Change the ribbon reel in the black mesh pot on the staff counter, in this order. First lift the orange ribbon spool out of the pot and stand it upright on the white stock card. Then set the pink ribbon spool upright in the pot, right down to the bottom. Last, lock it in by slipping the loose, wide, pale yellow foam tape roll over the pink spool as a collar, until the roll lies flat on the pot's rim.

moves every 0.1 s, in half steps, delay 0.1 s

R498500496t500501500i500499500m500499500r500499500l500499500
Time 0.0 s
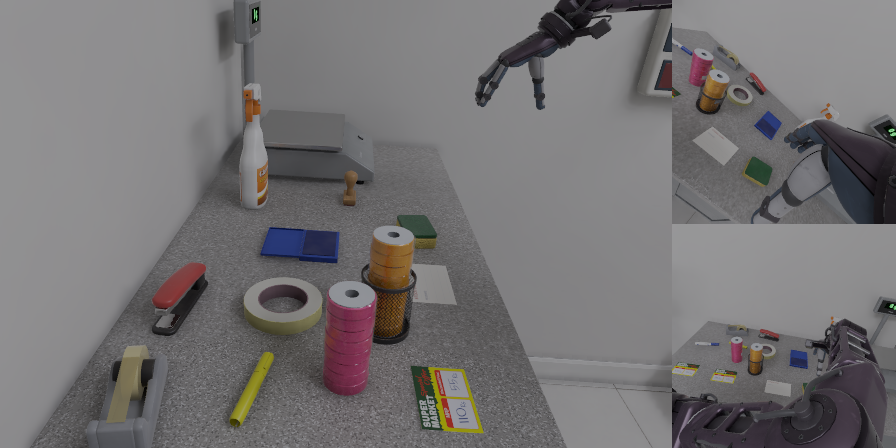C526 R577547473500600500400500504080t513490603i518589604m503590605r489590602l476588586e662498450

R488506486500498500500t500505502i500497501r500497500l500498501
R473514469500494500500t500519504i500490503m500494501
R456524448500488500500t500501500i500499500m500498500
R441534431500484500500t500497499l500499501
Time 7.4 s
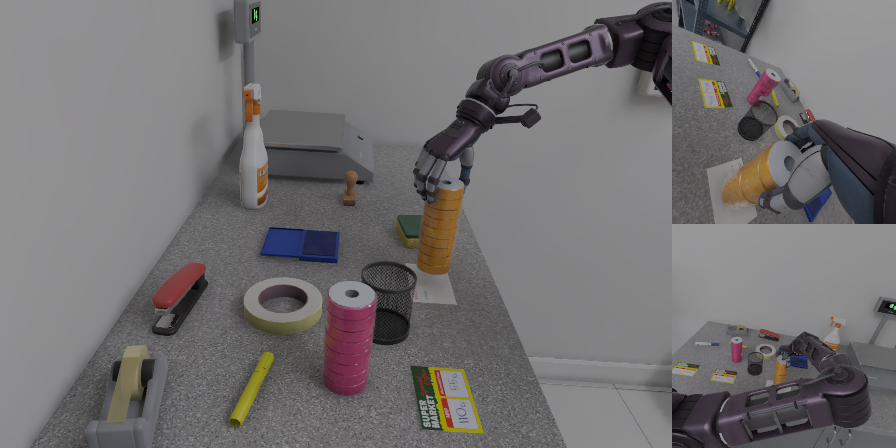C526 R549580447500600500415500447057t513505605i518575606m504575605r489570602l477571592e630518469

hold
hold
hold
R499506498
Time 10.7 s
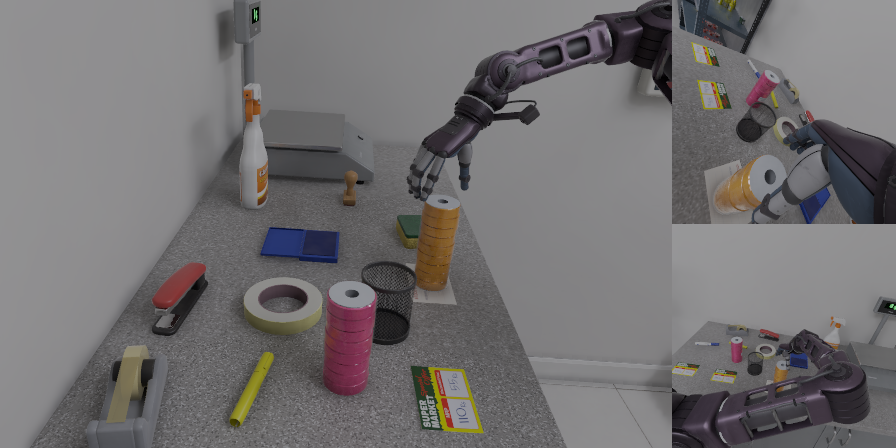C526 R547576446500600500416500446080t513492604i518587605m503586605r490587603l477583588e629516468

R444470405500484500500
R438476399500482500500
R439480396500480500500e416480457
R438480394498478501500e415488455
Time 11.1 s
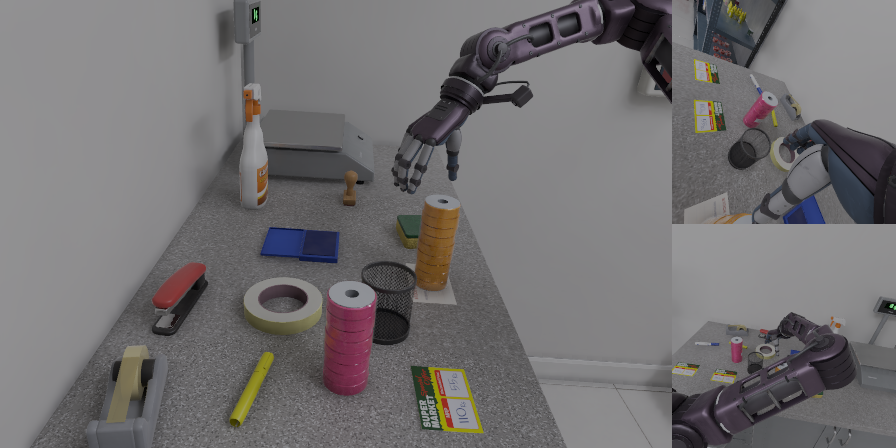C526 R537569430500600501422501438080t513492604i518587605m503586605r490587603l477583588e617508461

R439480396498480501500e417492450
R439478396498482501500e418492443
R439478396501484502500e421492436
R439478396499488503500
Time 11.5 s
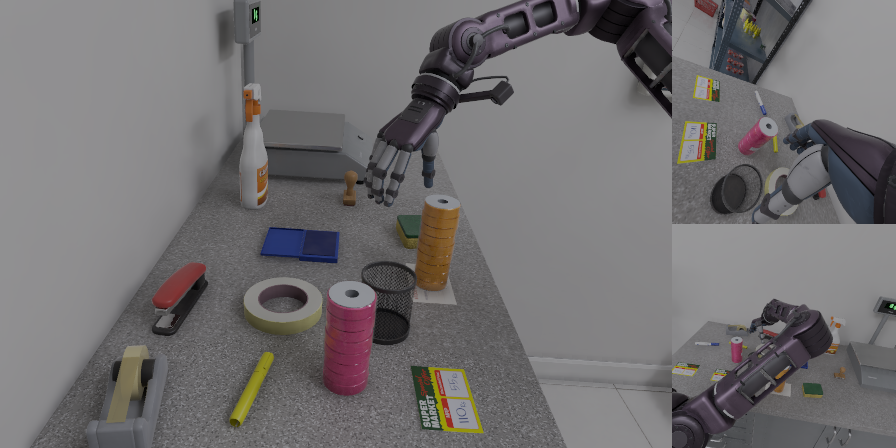C526 R526565411501600500430501428080t513492604i518587605m503586605r490587603l477583588e600505451

R441480400499492503500e430510441
R446482404e429542461
R454484418e433566482
R464486437e441574494
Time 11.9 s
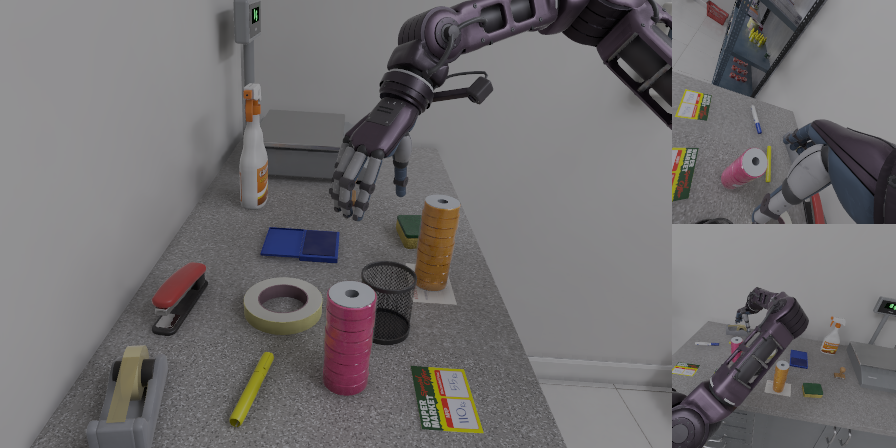C526 R514561392500600500435500424080t513492604i518587605m503586605r490587603l477583588e586507439

R480490465e463550498
R493494486e485524501
R502496495e496506502
R503498496500500500500
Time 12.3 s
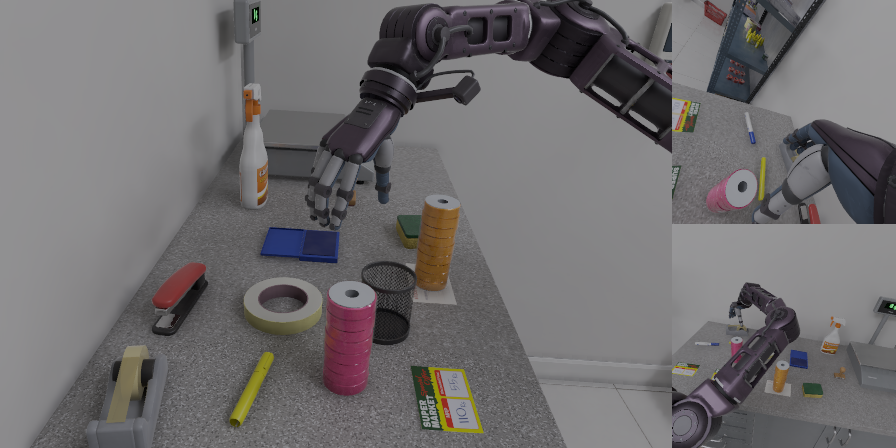C526 R509560384500600500435500424080t513492604i518587605m503586605r490587603l477583588e578517439

hold
hold
R503502496
R504514498e501516502
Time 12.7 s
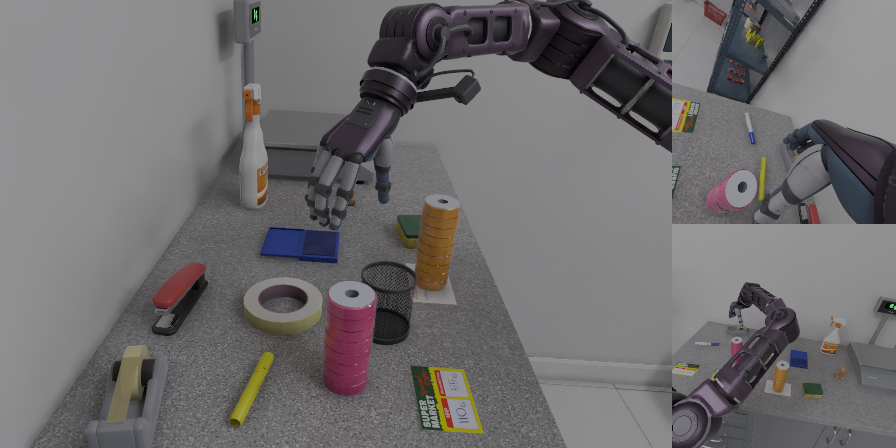C526 R509560384500600500435500424080t513492604i518587605m503586605r490587603l477583588e578517438

R504530498e501532502
R504548498e501546502
R501554497e501550502
R501554497e501550502
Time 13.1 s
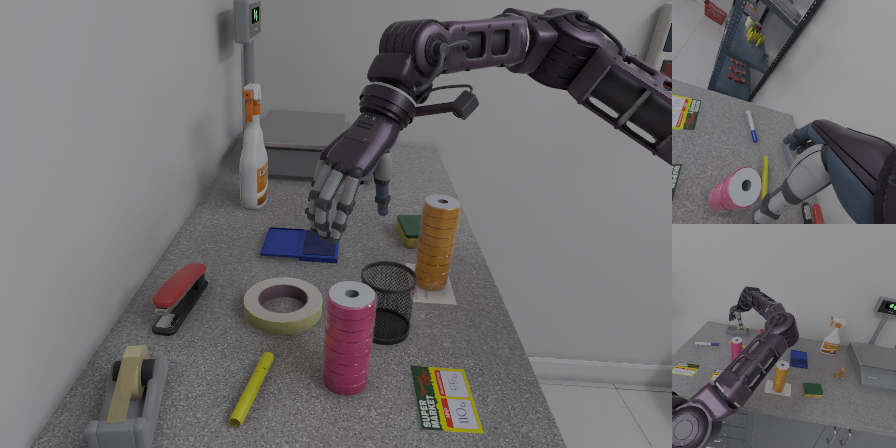C526 R509565384500600500435500424080t513492604i518587605m503586605r490587603l477583588e578522439

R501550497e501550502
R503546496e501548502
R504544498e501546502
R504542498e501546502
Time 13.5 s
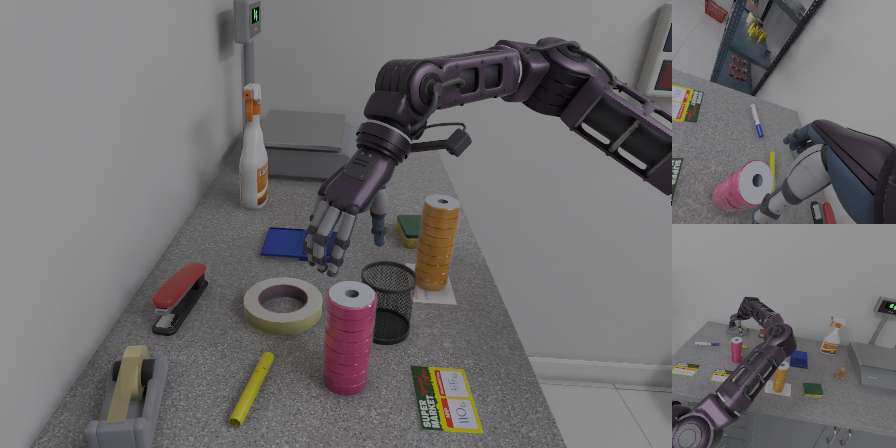C526 R509576384500600500435500424080t513492604i518587605m503586605r490587603l477583588e578533439

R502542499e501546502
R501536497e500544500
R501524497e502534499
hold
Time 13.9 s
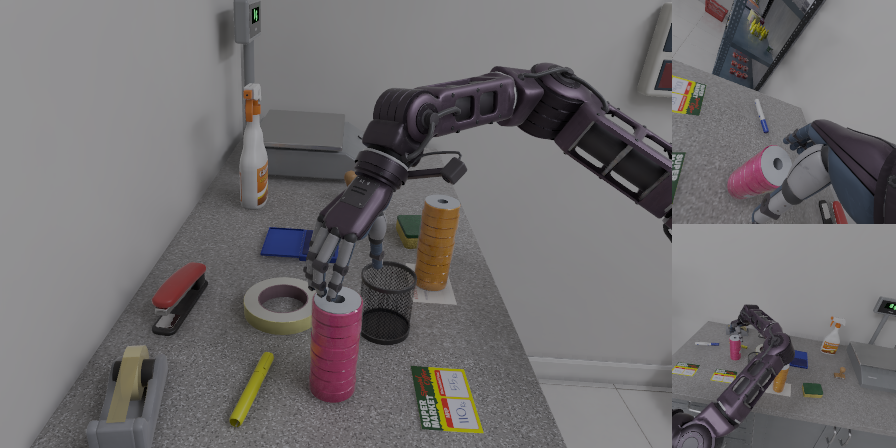C526 R509584384500600500435500424080t513492604i518587605m503586605r490587603l477583588e578542439

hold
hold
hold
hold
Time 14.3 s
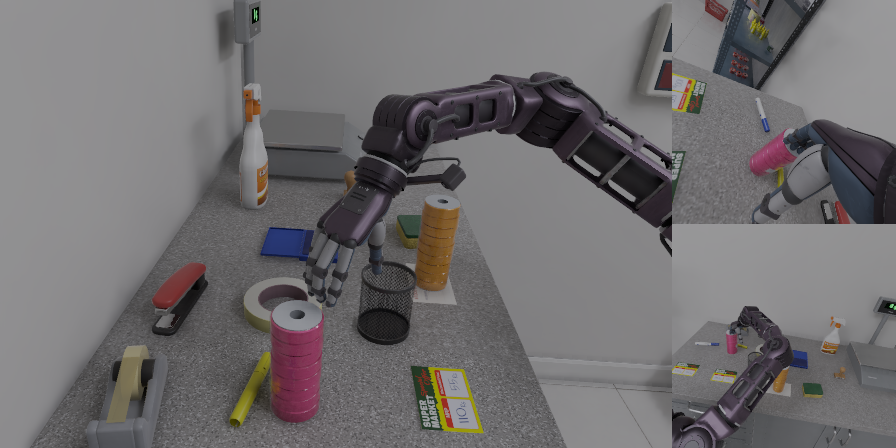C526 R509584384500600500435500424080t513492604i518587605m503586605r490587603l477583588e578542438

R502498499
R504492498e501492502
R504478498e501480502
R503464496e501466502
R501452497e500456500
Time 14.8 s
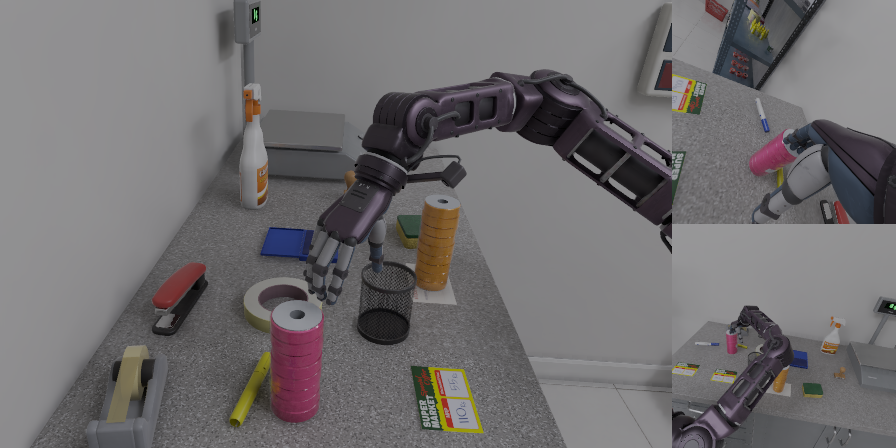C526 R509582384500600500435500424080t513492604i518587605m503586605r490587603l477583588e578539439

R501442497e502448499
R501438497e502446499
R503440496e502446499
R504448498e500450500
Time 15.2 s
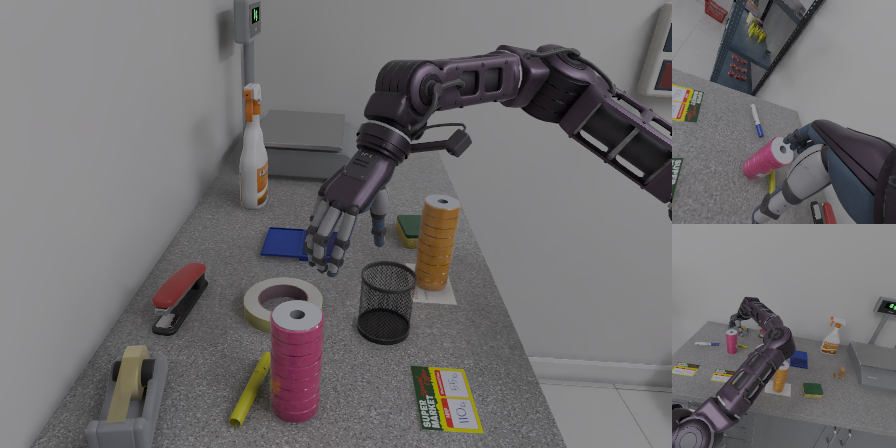C526 R509573384500600500435500424080t513492604i518587605m503586605r490587603l477583588e578531438

R502452499e501452502
R502452499e501452502
R501452497e501452502
R503452496e501452502
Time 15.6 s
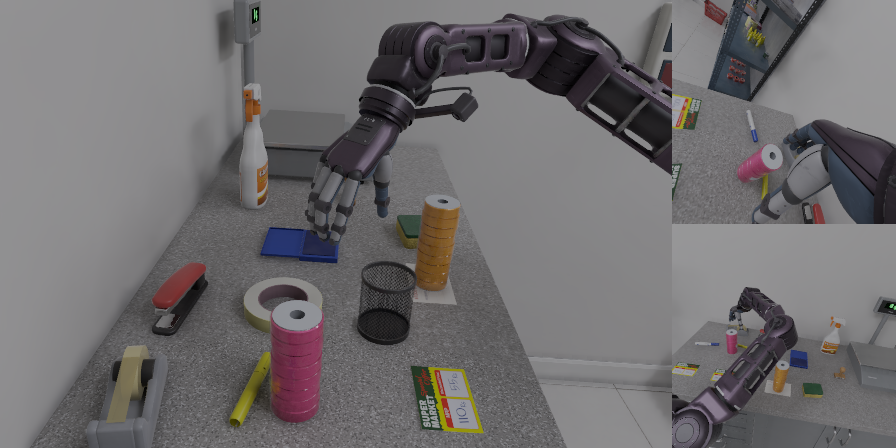C526 R509563384500600500435500424080t513492604i518587605m503586605r490587603l477583588e578522438

R503450496e501450502
R504448498e501450502
R502448499e501450502
R501450497e501450502
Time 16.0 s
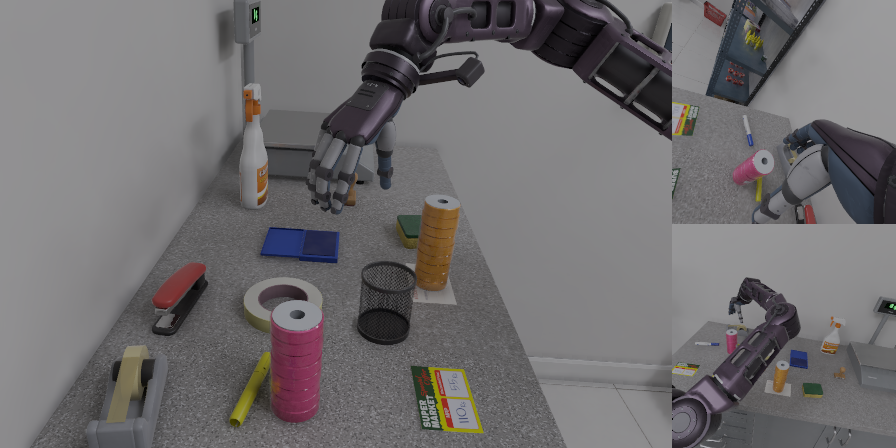C526 R509554384500600500435500424080t513492604i518587605m503586605r490587603l477583588e578512438

R503456496e499452503
R503466496e499460503
R504480498e500476504
hold
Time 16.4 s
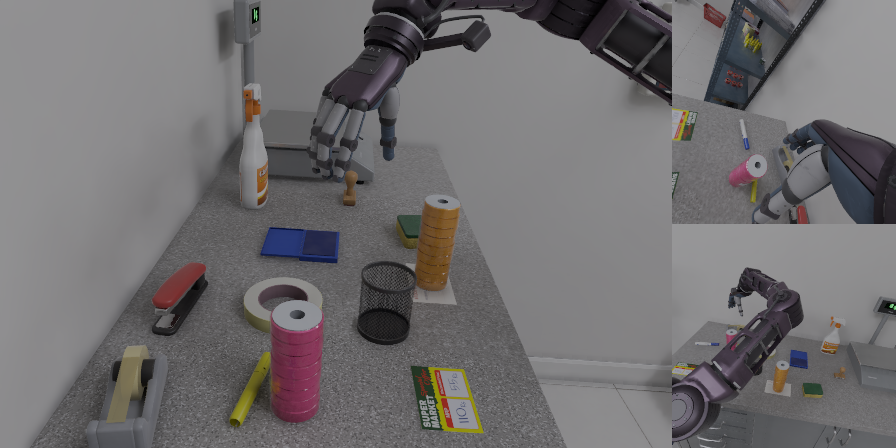C526 R509545384500600500435500424080t513492604i518587605m503586605r490587603l477583588e578502439

hold
R501498497
hold
hold
hold
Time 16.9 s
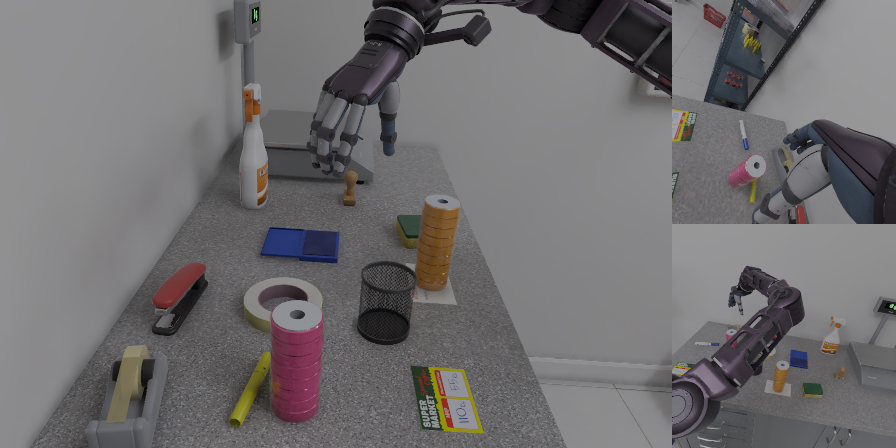C526 R509545384500600500435500424080t513492604i518587605m503586605r490587603l477583588e578502439

R504496503
R504492518504502503500
R506484539509506504500
R512476564512510505500
R518470585514512506500e547470532
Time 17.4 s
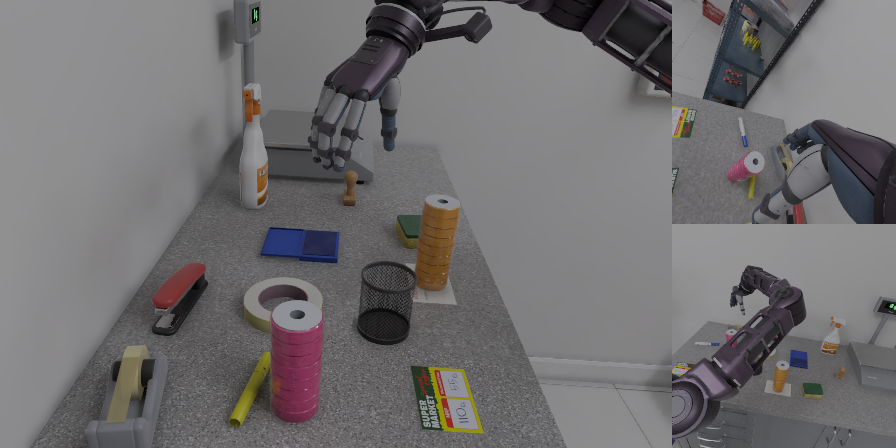C526 R509544387499600502434501425080t513492604i518587605m503586605r490587603l477583588e580501440

R526466606516516505500e560466539
R534462622517518507500e572466545
R546462633517520507500e582472553
R560466642516522505500e593480556
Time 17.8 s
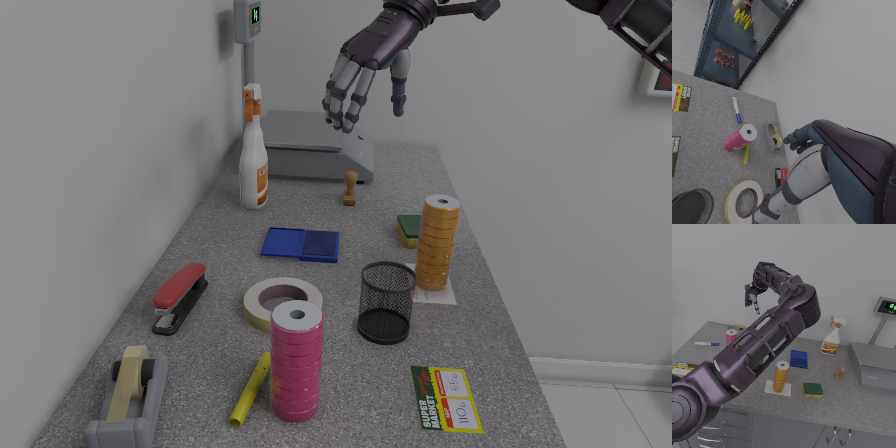C526 R514537410495599513426505433080t513492604i518587605m503586605r490587603l477583588e595494450

R573472647514524502500e600490557
R584484641509524500500e605504559
R593498632504522500500e610520559
R598516616499518498500e607536558
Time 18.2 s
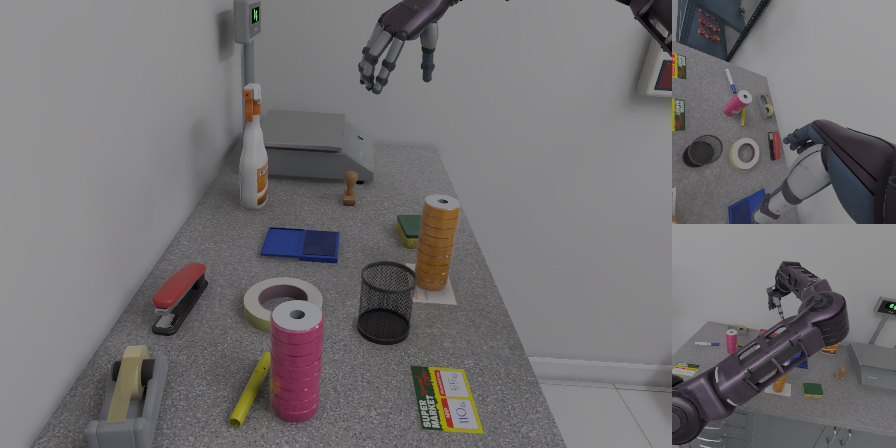C526 R526533434495598521417508444080t513492604i518587605m503586605r490587603l477583588e609493458

R599534596495514494500e598552554
R590550569490508494500e585566549
R580564540487502493500e571578543
R566570512485494492500e555588538
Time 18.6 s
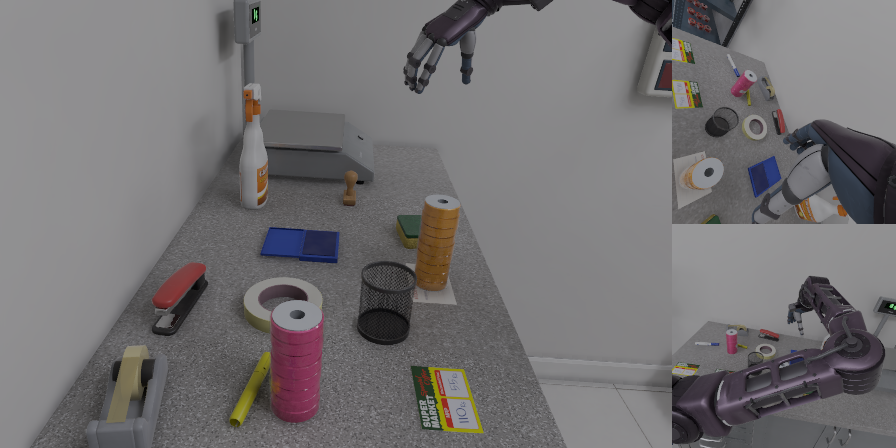C526 R544538454499598518412508452080t513492604i518587605m503586605r490587603l477583588e628502469

R552574488485488492500e536594531
R538570465484482495500
R525564447487476496500e500590518
R516554434487472497500e484582513
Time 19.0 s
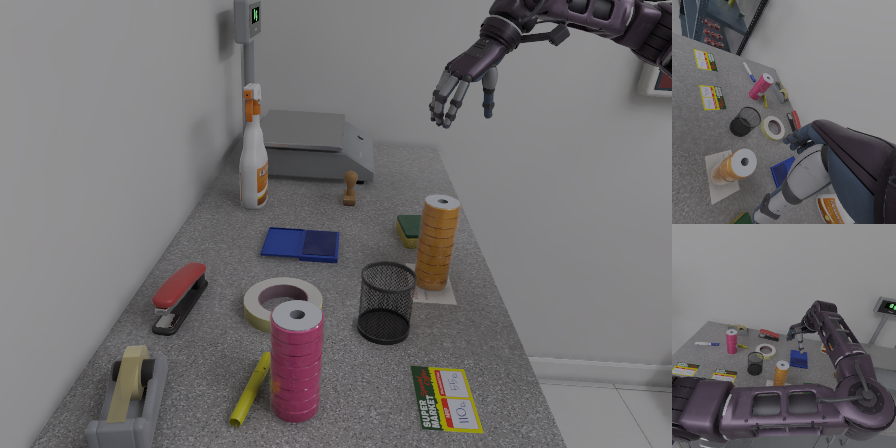C526 R555552453502600507416505446080t513492604i518587605m503586605r490587603l477583588e636519475

R508546427490470498500e474572506
R503536425493470499500e470562502
R502528428496470500500
R500518433496472502500e466540499
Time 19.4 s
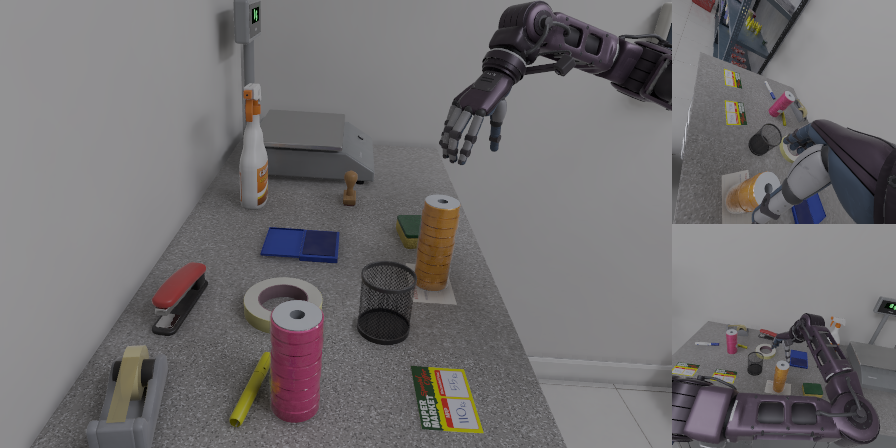C526 R557561440502600501428502431080t513492604i518587605m503586605r490587603l477583588e632534477

R500512442499476503500e470526497
R502506454499482503500e479510497
R501504466501486502500e484508499
R501502479e490504498
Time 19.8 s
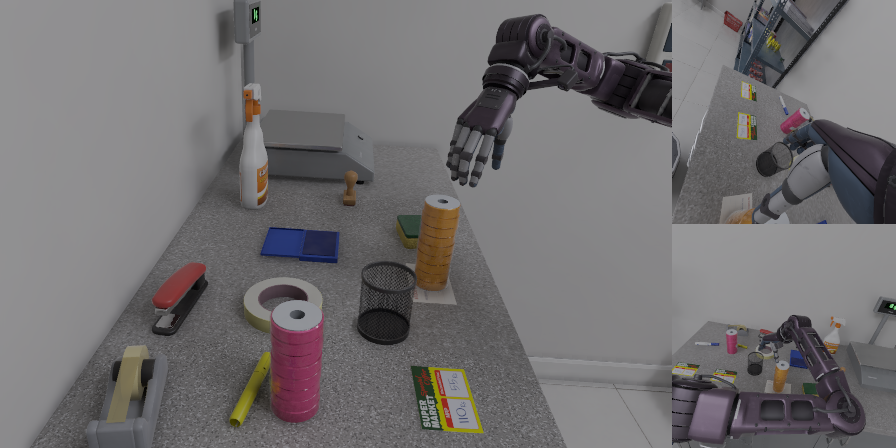C526 R557564429500600500440500420080t513492604i518587605m503586605r490587603l477583588e626540476

R501500488500496500500
hold
hold
hold
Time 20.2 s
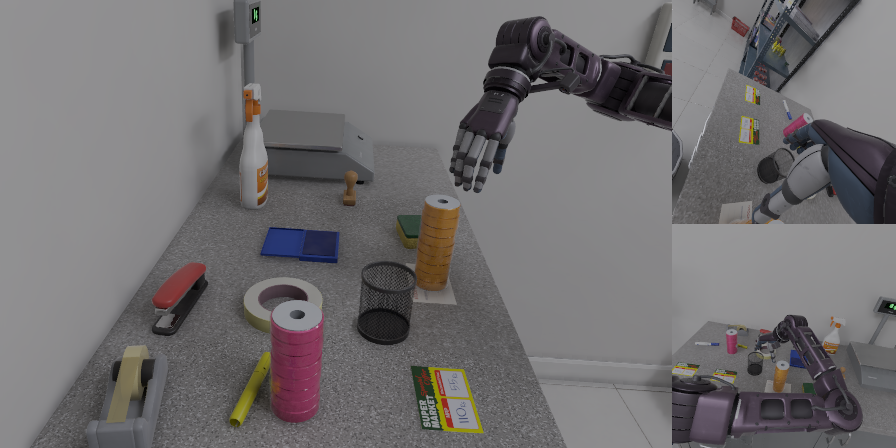C526 R557564427500600500443500418080t513492604i518587605m503586605r490587603l477583588e624541476

R479504481
R459510462e444526486
R435516441e420528478
R423518431e409512469
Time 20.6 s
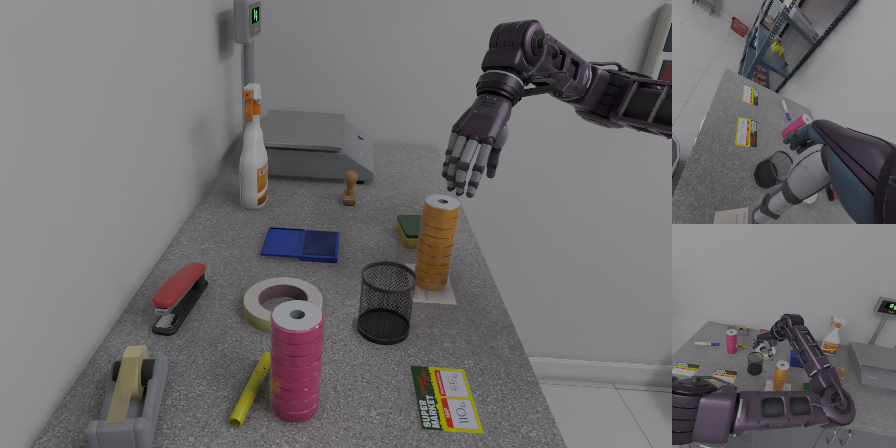C526 R553565423500600500443500418080t513492604i518587605m503586605r490587603l477583588e619544474

R418520425e406504464
R415520424e408496459
R414520422e409494452
R413520420e409500443
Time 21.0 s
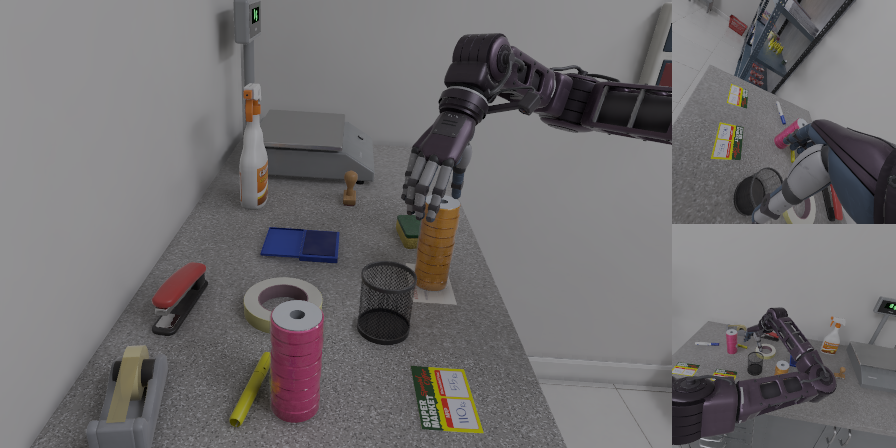C526 R537569410501600500443501418080t513492604i518587605m503586605r490587603l477583588e601545468

R412520421
R412520421
R413520420
R414522422
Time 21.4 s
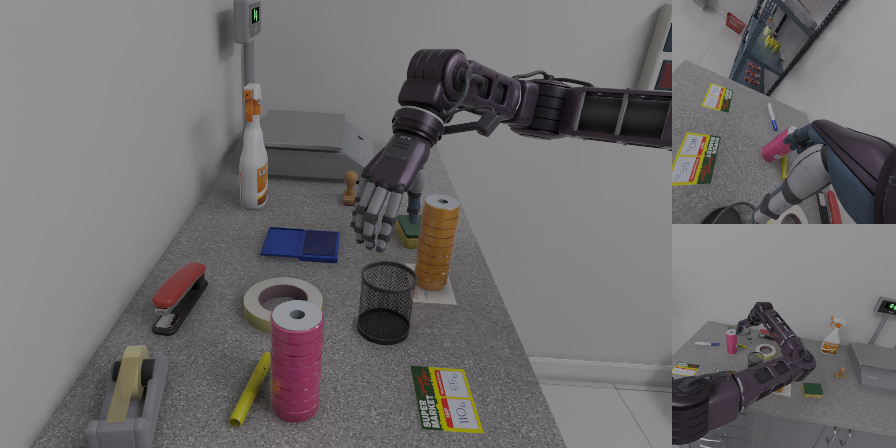C526 R520573395501600500443501418080t513492604i518587605m503586605r490587603l477583588e584546456

R414524422
R418526425
R422530429
R432534436
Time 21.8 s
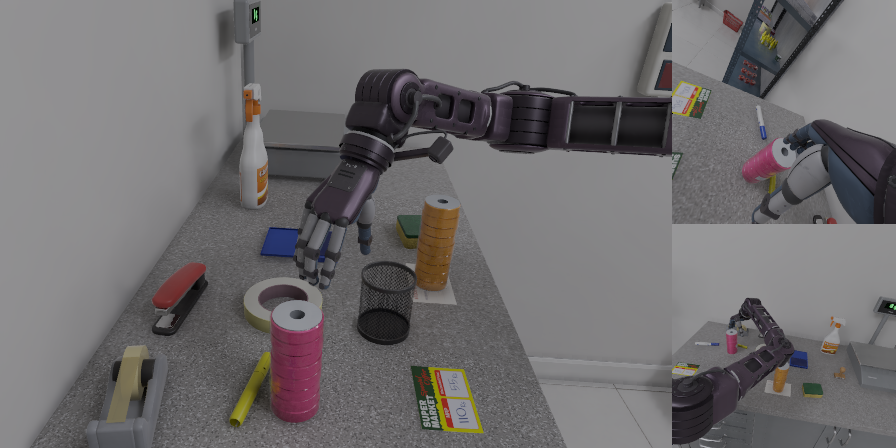C526 R502579380501600500443501418080t513492604i518587605m503586605r490587603l477583588e568547434

R445534449
R462530463
R479518479
hold
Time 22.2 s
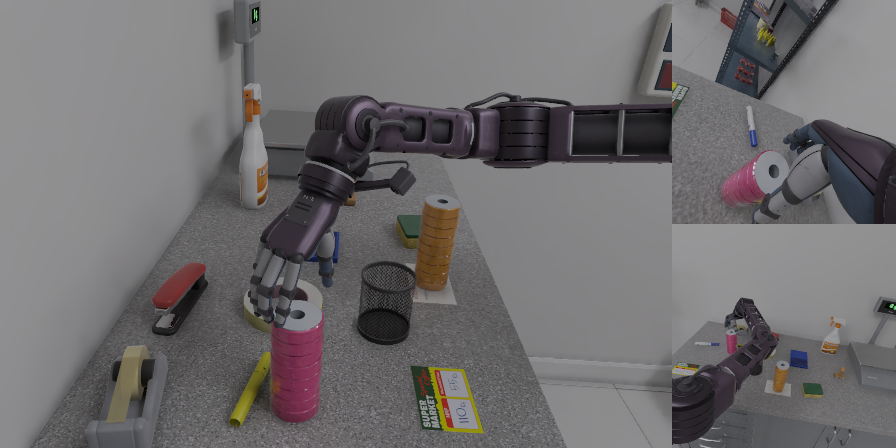C526 R494584372501600500443501418080t513492604i518587605m503586605r490587603l477583588e564548424

hold
hold
R502520499
R502538499
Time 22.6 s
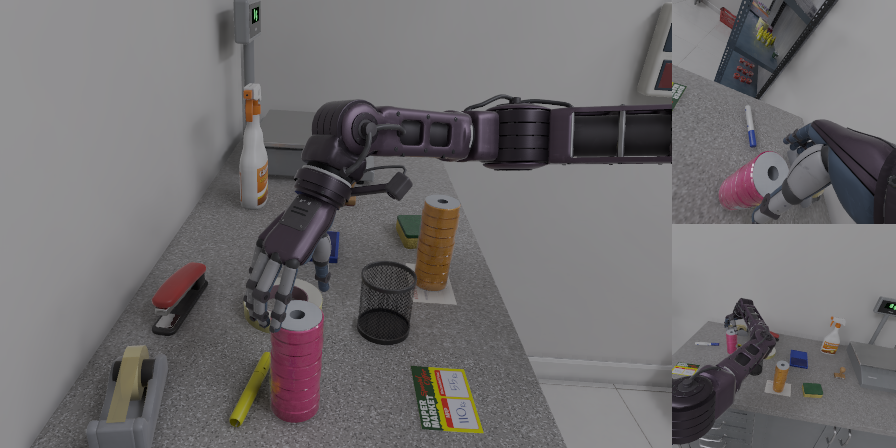C526 R493585372500600500443500418080t513492604i518587605m503586605r490587603l477583588e563548422

R502548499
R502538499
R503524496
hold
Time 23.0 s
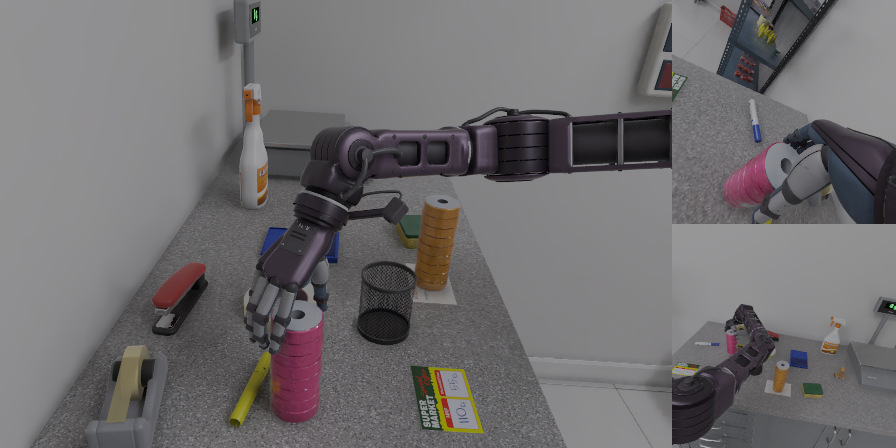C526 R493593372500600500443500418080t513492604i518587605m503586605r490587603l477583588e564553422

hold
hold
R502498499t500506500i500496500m500494500r500495500l500494503
Rt500512500i500489500m500488500r500489500l500488503
Rt500512500i500489500m500488500r500489500l500489503
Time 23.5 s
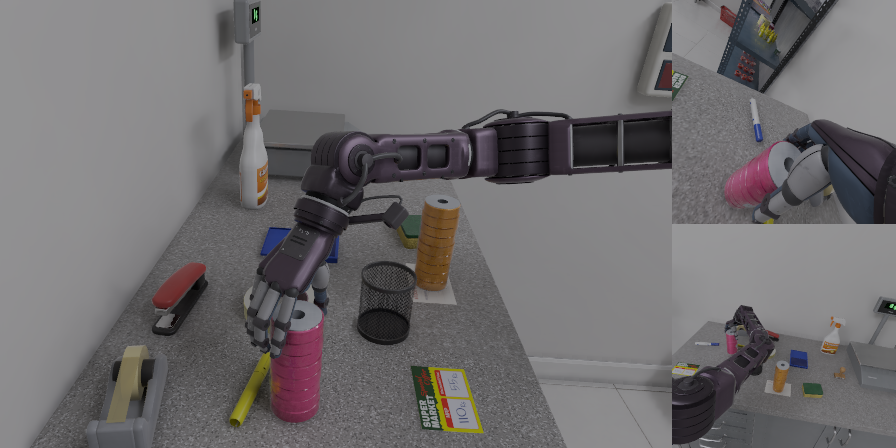C526 R493593372500600500443500418070t513498605i518581606m503581605r490582603l477577591e564553422

Rt500511500i500489500m500488500r500489500l499495501
Rt500502500i500499500m500499500l499502499
Rt500508500i500498500m500499499
Rt500517499i500495500m501498499
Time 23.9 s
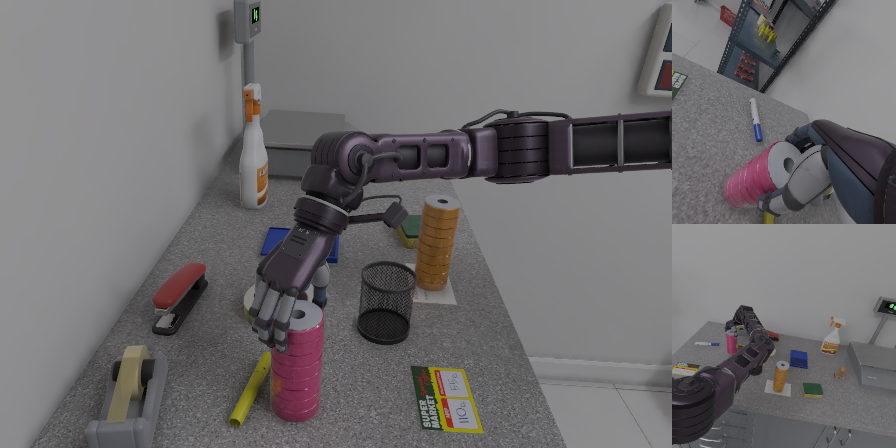C526 R493593372500600500443500418059t513503604i518575605m503575605r490572603l478569593e564553422

Rt500519499i500492500m501496499
Rt501519499i499489500m501492500r500499500l499502499
Ri499488500m500491500r500497500l499500499
Rl499500499
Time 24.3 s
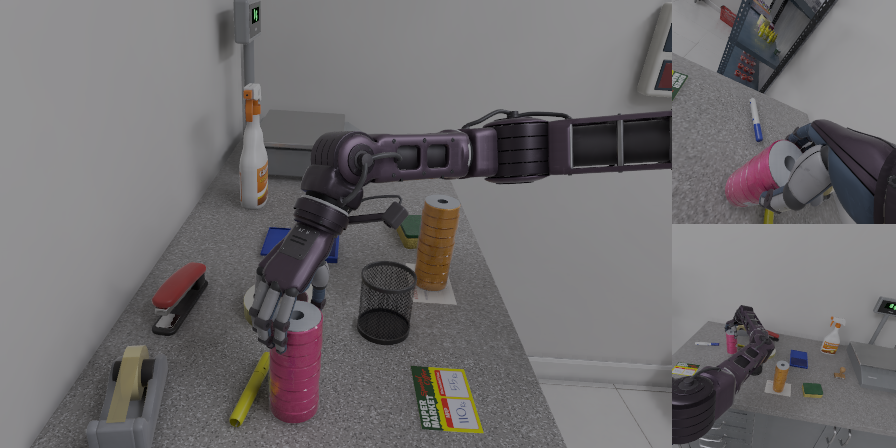C526 R493593372500600500443500418057t513506605i518575605m503576605r490571603l477569593e564553422

Rt501518498l499501498
hold
hold
R503476496
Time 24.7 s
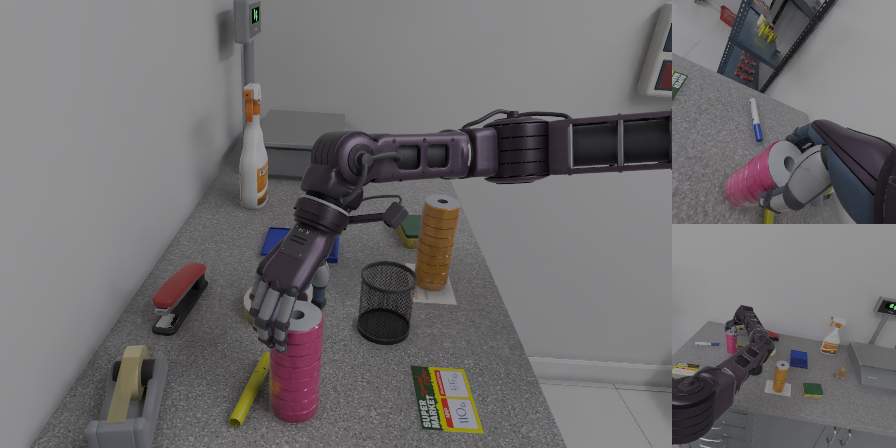C526 R493593372500600500443500418057t513506605i518575605m503575605r490570603l477569592e564553422

R504450498
R504420500
R509404504
R515394517
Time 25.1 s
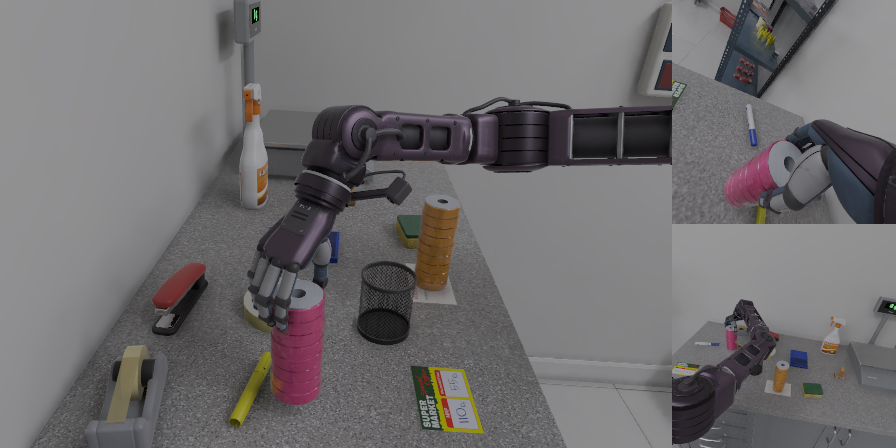C526 R494581373500600500443500418057t513506605i518575605m503575605r490570603l476570591e563547423

R527396531e511438544
R544412552e528436573
R557432570
R568460582
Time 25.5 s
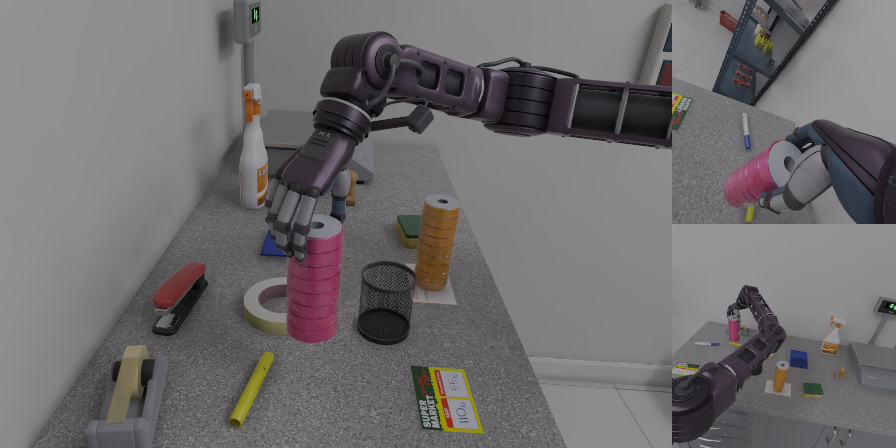C526 R499566380500600500443500418057t513506605i518575605m503575605r490570603l476570591e565538431

R571480590
R572494591
R572498591
R569504584
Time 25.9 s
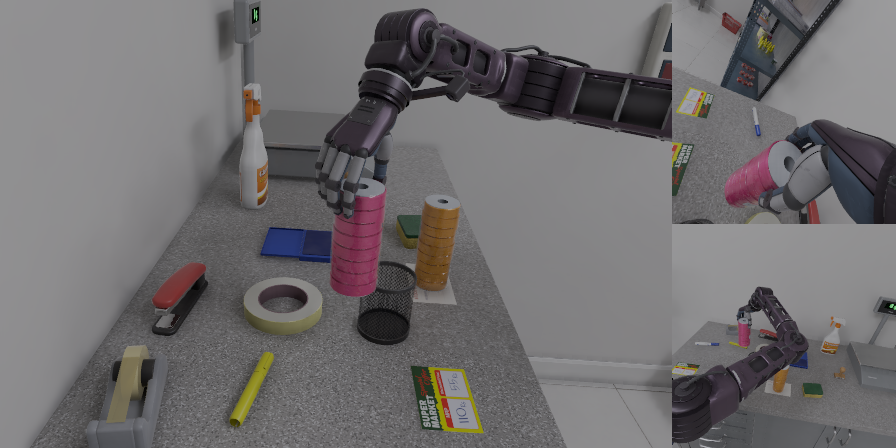C526 R512562397500600500443500418057t513506605i518575605m503575605r490570603l476570591e576536448

R563508578e572488569
R551510562e563488554
R539510547e550494538
R523508524e528506520
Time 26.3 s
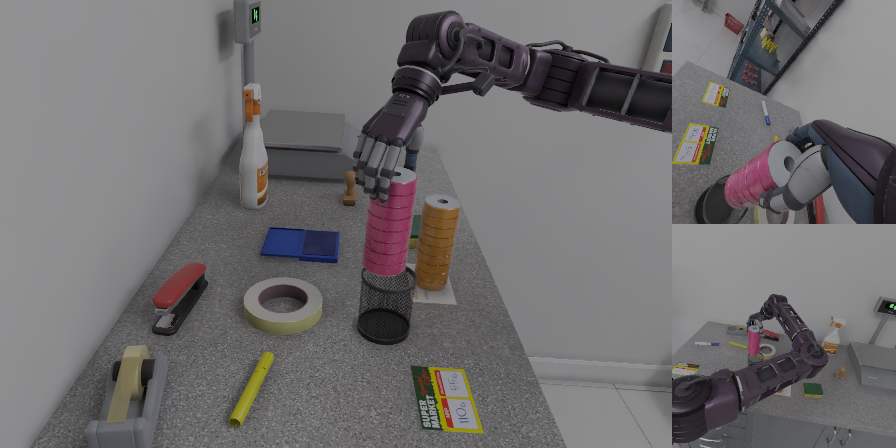C526 R523563411500600500443500418057t513506605i518575605m503575605r490570603l476570591e589535461

Re512500510
hold
hold
hold
